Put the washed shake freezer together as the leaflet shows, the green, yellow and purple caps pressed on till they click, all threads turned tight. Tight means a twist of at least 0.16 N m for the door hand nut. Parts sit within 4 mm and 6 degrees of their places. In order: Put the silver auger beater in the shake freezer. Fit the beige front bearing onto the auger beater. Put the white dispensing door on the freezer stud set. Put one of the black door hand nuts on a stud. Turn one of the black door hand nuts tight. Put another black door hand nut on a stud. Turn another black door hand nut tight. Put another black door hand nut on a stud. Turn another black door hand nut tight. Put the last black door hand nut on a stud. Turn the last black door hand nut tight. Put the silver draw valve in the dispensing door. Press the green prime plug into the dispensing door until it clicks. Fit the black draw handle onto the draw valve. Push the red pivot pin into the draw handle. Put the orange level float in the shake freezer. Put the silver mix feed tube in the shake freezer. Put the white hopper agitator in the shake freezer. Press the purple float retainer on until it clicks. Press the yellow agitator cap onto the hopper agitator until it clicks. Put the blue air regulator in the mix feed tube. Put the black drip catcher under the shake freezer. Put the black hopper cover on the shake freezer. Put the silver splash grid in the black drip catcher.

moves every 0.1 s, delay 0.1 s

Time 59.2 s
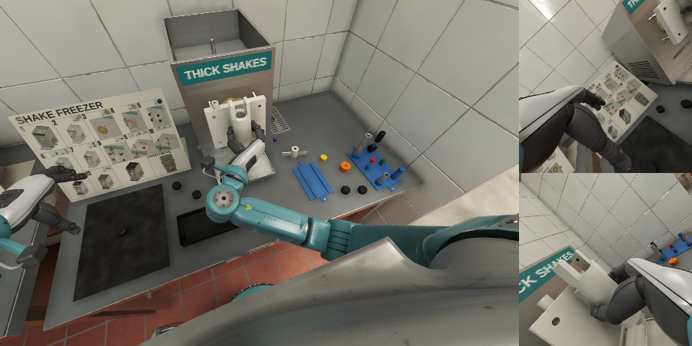C556 R486587348464500593593499536034t515522624i524571625m506571625e546604276 L401591294494595530518531407096t515512623i521394624m504394625e370546193

R498498508502501501500
R498499507
R498498506
R498498505
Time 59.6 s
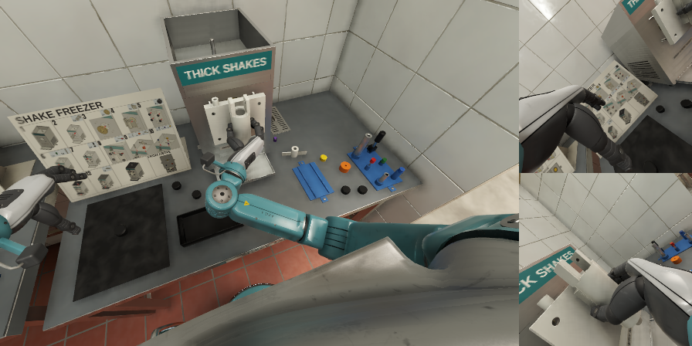C556 R485587351465498594594500535034t515522624i524571625m506571625e544604278 L401591294494595530518531407096t515512623i521394624m504394625e370546193

hold
hold
hold
hold
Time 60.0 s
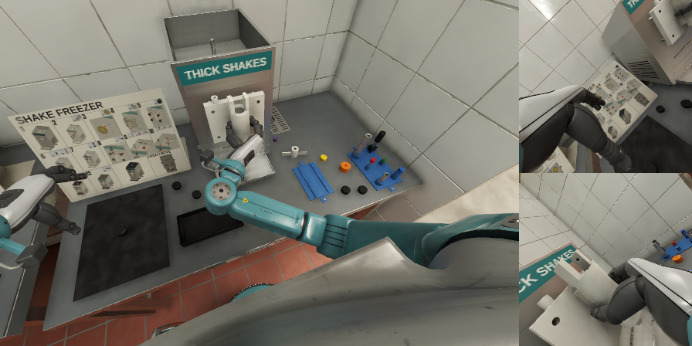C556 R485587352465498594594500535034t515522624i524571625m506571625e544603278 L401591294494595530518531407096t515512623i521394624m504394625e370546193

R499499503
R497499507
R496499509e497496508
R497498510
R497498509
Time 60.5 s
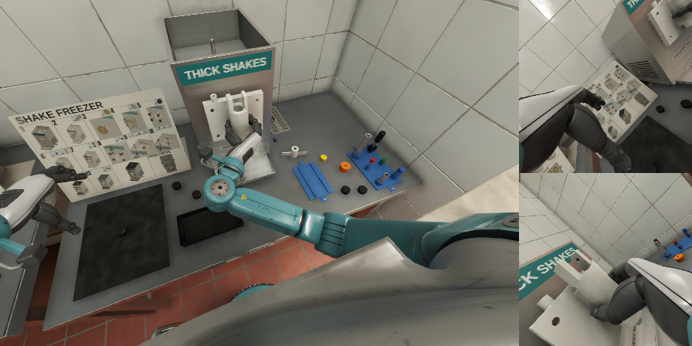C556 R484587355465498594594500535034t515522624i524571625m506571625e542602281 L401591294494595530518531407096t515512623i521394624m504394625e370546193

R497498508
hold
hold
hold
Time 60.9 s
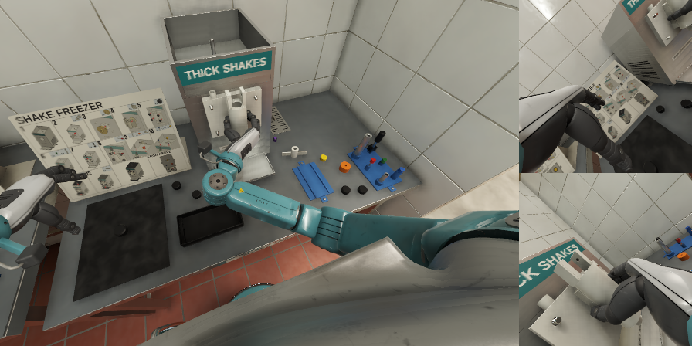C556 R483587358465498594594500535034t515522624i524571625m506571625e541601282 L401591294494595530518531407096t515512623i521394624m504394625e370546193

hold
R500500500t505525493i499487497m500489496
Rt502509498i500496499m500496499
Rt500499500i500501500m500501500
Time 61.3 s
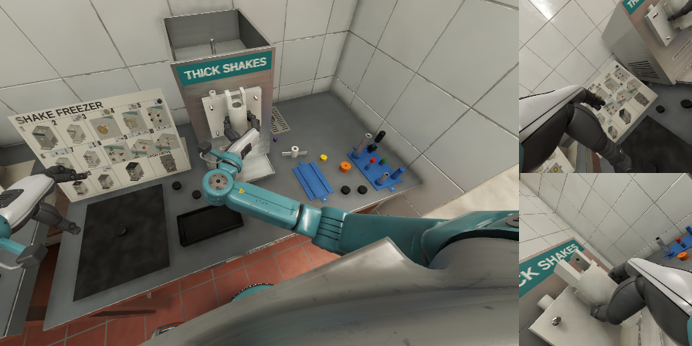C556 R483587358465498594594500535035t515521624i524571626m506571625e541601282 L401591294494595530518531407096t515512623i521394624m504394625e370546193

Rt500499500i500501500m500501500
Rt500499500i500502500m500502500
Rt501498500i500502500m500502500
Rt501495500i500506500m500506500
Rt501490500i500510500m500510500
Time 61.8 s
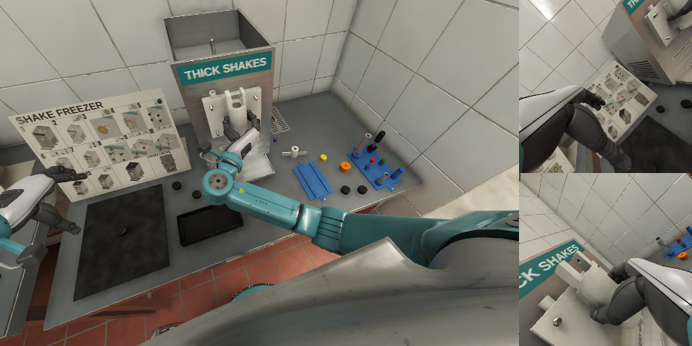C556 R483587358465497594594500535040t515519624i524574626m506574625e541601282 L401591294494595530518531407096t515512623i521394624m504394625e370546194

Rt500489500i500511500m500511500
Rt500493500m500507500
hold
Ri500501500
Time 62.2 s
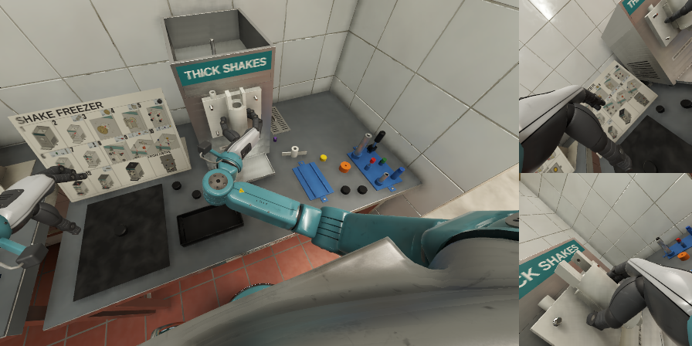C556 R483587358465498594594500535062t515508624i524585626m506585625e541601282 L401591294494595530518531407096t515512623i521394624m504394625e370546194

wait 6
R500500499
R502500495
R504500488
R508500478
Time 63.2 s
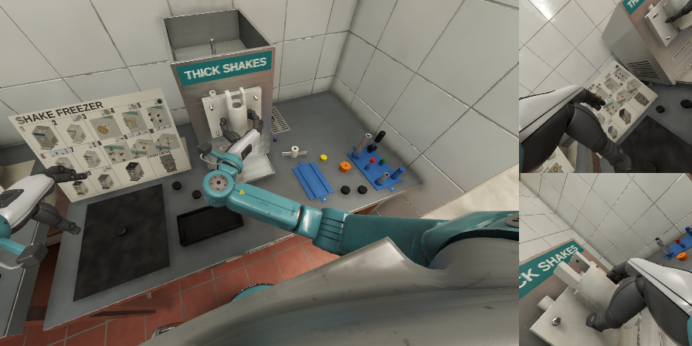C556 R484587356465498594594500535063t515508624i524585626m506585625e542602281 L401591294494595530518531407096t515512623i521394624m504394625e370546193

R514500469499500500500
R525504465496499498500e528510482
R534508468492499495500e537509482
R540512480487498493500e540506482
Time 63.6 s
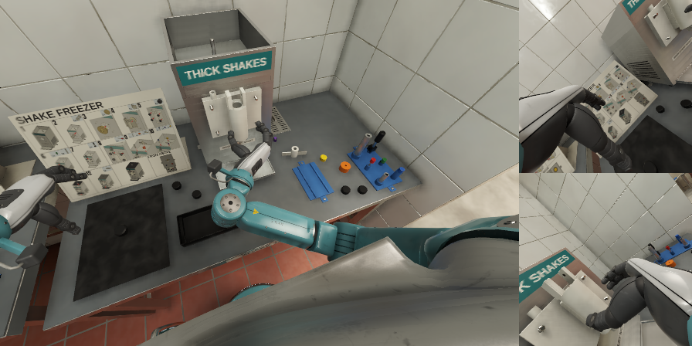C556 R493589342464505593593499536063t515508624i524585626m506585625e554606273 L401591294494595530518531407096t515512623i521394624m504394625e370546194

R542514491484498492500e537505477
R543515497484498491500e536501479
R543516498484498491500e537497486
R543516499483498491500e538494493
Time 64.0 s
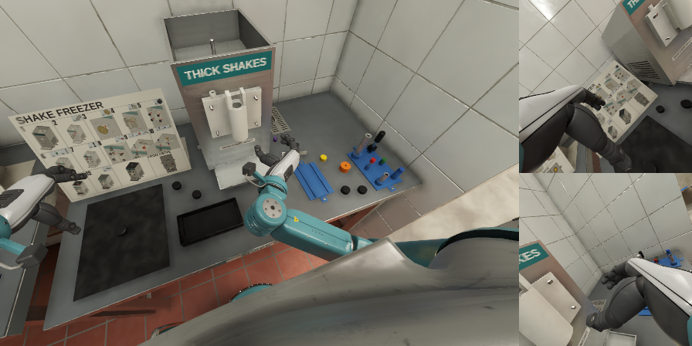C556 R512597340463531587591496540063t515508624i524585626m506585625e570607266 L401591294494595531518531407096t515512623i521394624m504394625e370546194

R543515499483498491500e537491496
R542515499483498491500e537488497
R542516499483498491500e536486498
R542516499483498491500e536484500
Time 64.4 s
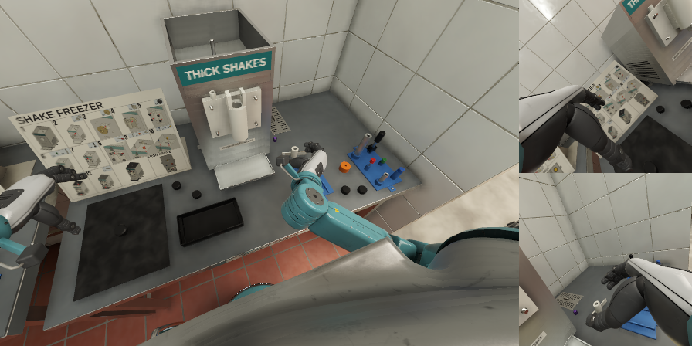C556 R530604339466557575589495545063t515508624i524585626m506585625e587602264 L401591294494595531518531407096t515512623i521394624m504394625e370546194

R542516500484498491500e535482501
R542515500484498491500e534479501
R542516499483498491500e532477501
R542516499483498491500e531474501
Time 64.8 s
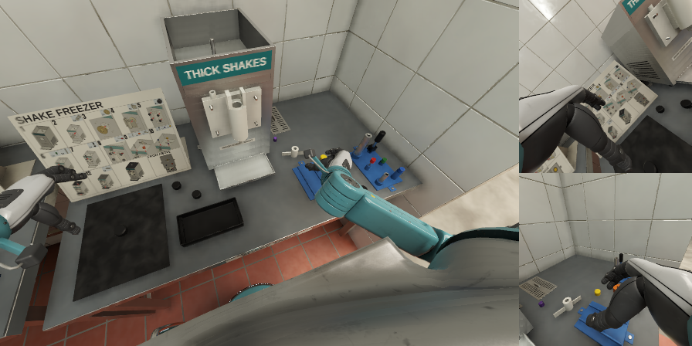C556 R550613338473579555586495550063t515508624i524585626m506585625e602593264 L401591294494595531518531407096t515512623i521394624m504394625e370546193

R542516500483498490500e528474502
R542516500483498490500e526473502
R542517500483498491500e523473503
R541517500483498491500e520474504
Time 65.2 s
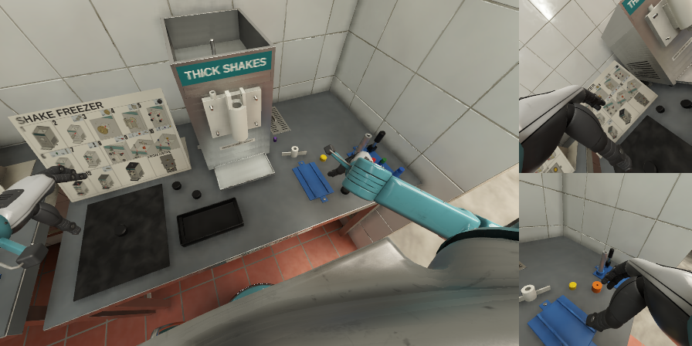C556 R569621337484593532584496554063t515508624i524585626m506585625e614581265 L401591294494595530518531407096t515512623i521394624m504394625e370546194

R541517500483498491500e517476505
R541517501483498491500e515477505
R540519500484498491500e511480506
R535522500486498492500
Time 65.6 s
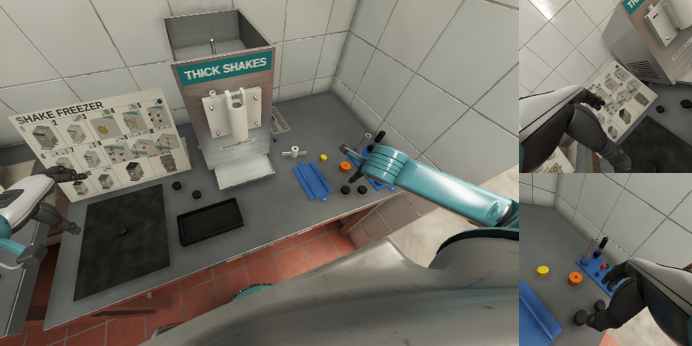C556 R584628337494599511582499557063t515508624i524585626m506585625e620572267 L401591294494595531518531407096t515512623i521394624m504394625e370546194

R528524500489499494500
R516520500494499496500
R506514500
R501508500499500500500
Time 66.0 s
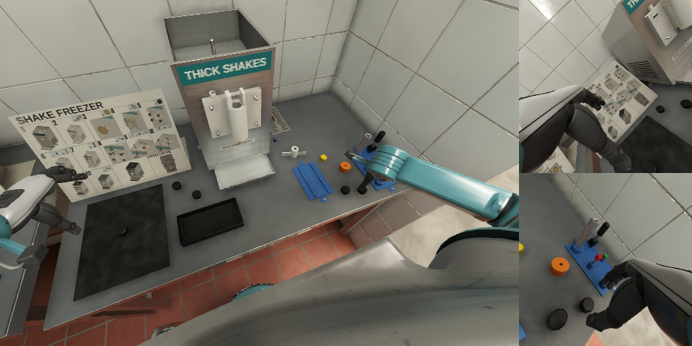C556 R593636336500600500581500559063t515508624i524585626m506585625e620571268 L401591294494595530518531407096t515512623i521394624m504394625e370546194

hold
hold
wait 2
R499503500t500506500i500495500m500495500
R499508500t500510500i500490500
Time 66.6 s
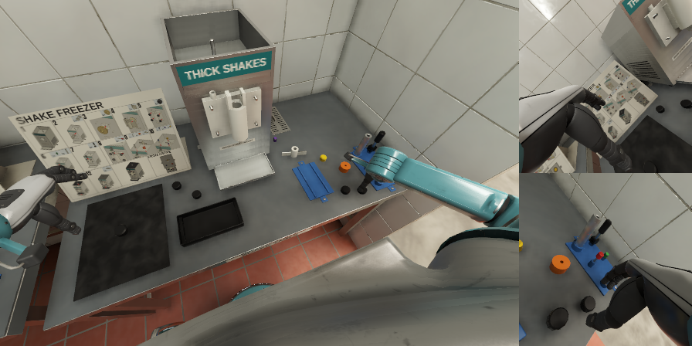C556 R592637336500600500581500559062t515508624i524585626m506585625e619572268 L401591294494595530518531407096t515512623i521394624m504394625e370546194

R499514500t500505500m500495500
R500517500t500504500i500495500m500495500
R500518500t500503500i500498500m500495500
R500516500t500506499i500496499m500497499
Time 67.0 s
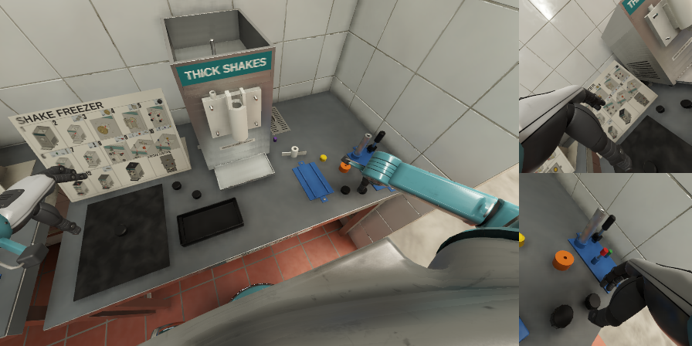C556 R592643336500600500581500559047t515515625i524576626m506578625e617576267 L401591294494595530518531407096t515512623i521394624m504394625e370546194

R500513500t500501500i500499500m500498500
R500510500t500503500i500498500m500498500
Rt500499500i500502500m500499500
Ri500501500
